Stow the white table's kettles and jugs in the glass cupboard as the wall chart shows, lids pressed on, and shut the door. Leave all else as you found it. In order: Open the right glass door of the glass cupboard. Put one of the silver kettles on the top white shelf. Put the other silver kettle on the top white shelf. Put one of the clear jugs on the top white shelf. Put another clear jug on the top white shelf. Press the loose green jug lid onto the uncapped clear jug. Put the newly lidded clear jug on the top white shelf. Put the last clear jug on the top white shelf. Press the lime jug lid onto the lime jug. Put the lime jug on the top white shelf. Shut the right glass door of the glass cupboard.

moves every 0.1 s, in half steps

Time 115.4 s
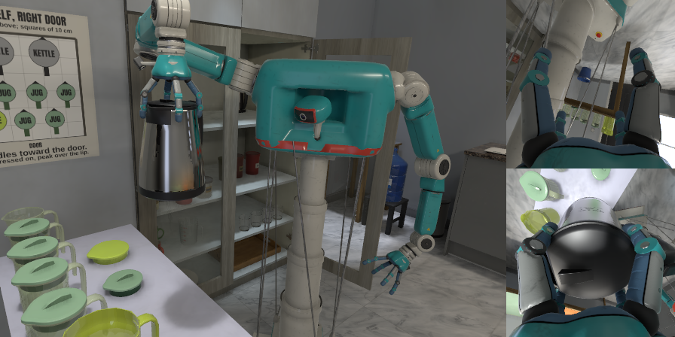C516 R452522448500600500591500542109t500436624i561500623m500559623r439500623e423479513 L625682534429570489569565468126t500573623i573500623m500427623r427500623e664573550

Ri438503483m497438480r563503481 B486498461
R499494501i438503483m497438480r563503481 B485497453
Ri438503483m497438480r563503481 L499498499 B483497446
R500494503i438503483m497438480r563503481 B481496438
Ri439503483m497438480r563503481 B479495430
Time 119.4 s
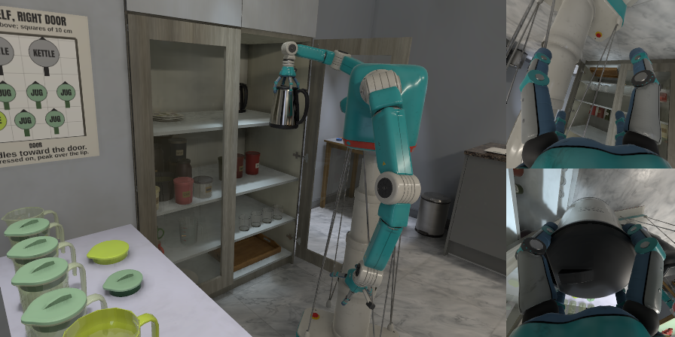C516 R540522706500600500525500403109t500436624i561500623m500559623r439500623e611479723 L594682520501570571457565437126t500573623i573500623m500427623r427500623e603573480

R499494497t499540499i440504485m495438480r563504481 L503498499
Rt499540499i440504485m495438479r563504481
Rt499539499i440504485m495438479r563504481 L503498499
Rt499539499i440504485m495438480r563504481
Rt499539499i440505485m495438480r563504481
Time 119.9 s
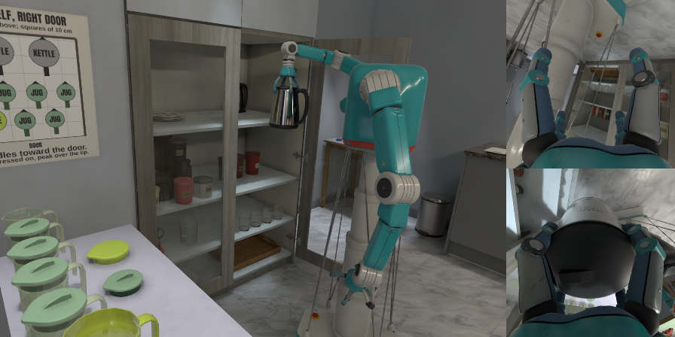C516 R540522706500600500525500403109t500436624i561500623m500559623r439500623e611479723 L594682521502570571457565437126t500573623i573500623m500427623r427500623e603573480

Rt499539499i440505486m495438480r563504481
Rt499539499i441505485m495437479r563504481
Rt499539499i441505485m495437479r563504481
Rt499539499i441505486m495438480r563504481 B501500499
Rt499539499i441505486m495438480r563504481 B506500497
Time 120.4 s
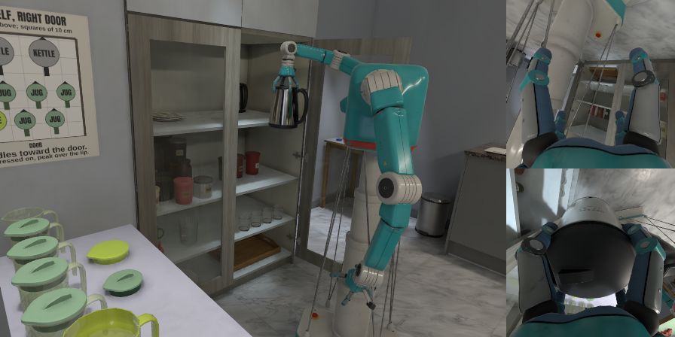C516 R538521705499600500527500404109t500436624i561500623m500559623r439500623e609479723 L595682520500570571458565437126t500573623i573500623m500427623r427500623e603573480

Rt499539499i441505486m495438480r564504480 B512500490
Rt499539499i441505486m495438480r563504482 B520500487
Rt499539499i441505486m495437479r563504481 B528500494
Rt499539499i441505486m495438479r563505481 B536500494
Rt499539499i441505486m495438480r563505481 B543500491
